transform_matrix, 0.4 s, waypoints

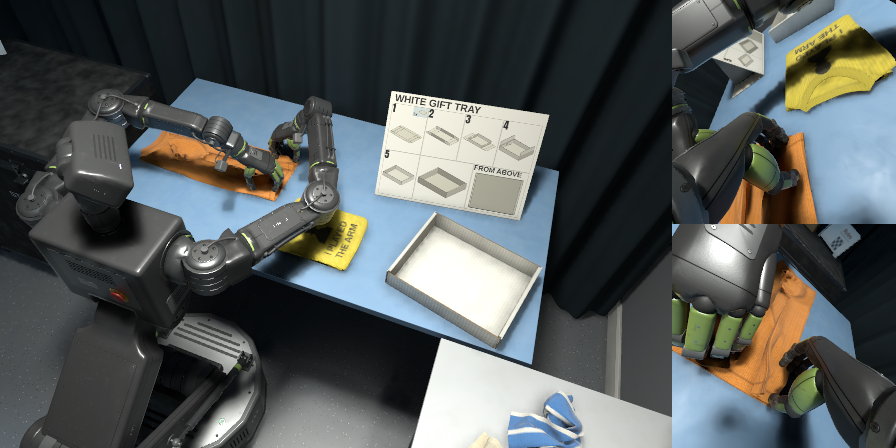R 573 -152 827, 0 -1 -100, -2 100 -1, 44, tips 15 17 125, 21 76 126, 4 76 125, -12 77 121, -27 79 109. L 432 -147 829, 1 1 -100, -37 93 0, 44, tips 15 -17 124, 21 -77 126, 4 -76 125, -13 -77 122, -27 -79 109. Base. Camera -430 -689 1892, 59 22 -78, 36 -93 1
right matrix: -1.000 -0.015 0.003 0.573 -0.015 1.000 -0.010 -0.152 -0.003 -0.010 -1.000 0.827; gripper: 0.044; thumb: 0.015 0.017 0.125; index: 0.021 0.076 0.126; middle: 0.004 0.076 0.125; ring: -0.012 0.077 0.121; little: -0.027 0.079 0.109
left matrix: -0.930 -0.368 0.009 0.432 -0.368 0.930 0.007 -0.147 -0.011 0.003 -1.000 0.829; gripper: 0.044; thumb: 0.015 -0.017 0.124; index: 0.021 -0.077 0.126; middle: 0.004 -0.076 0.125; ring: -0.013 -0.077 0.122; little: -0.027 -0.079 0.109
base: 0.000 0.000 0.000

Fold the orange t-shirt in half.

right matrix: -1.000 -0.015 0.003 0.572 -0.015 1.000 -0.010 -0.152 -0.003 -0.011 -1.000 0.826
left matrix: -0.930 -0.369 0.010 0.431 -0.368 0.930 0.005 -0.147 -0.011 0.001 -1.000 0.828; ring: -0.013 -0.077 0.121
